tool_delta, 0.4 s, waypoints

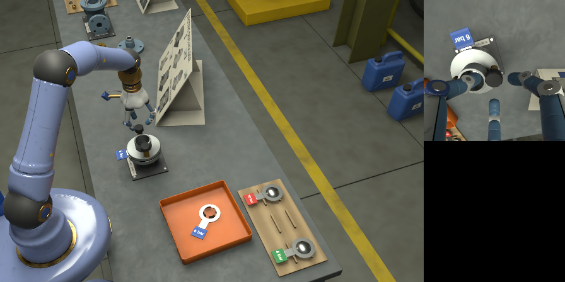R -253 1054 1081, 0 100 -1, 47 1 88, 45, tips 0 -31 147, 27 16 146, -27 15 147. Base. Camera 1222, 0 73 68, 100 0 0

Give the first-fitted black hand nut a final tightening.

R502499526500500500499t500500500i501500501m500500500 B500500500
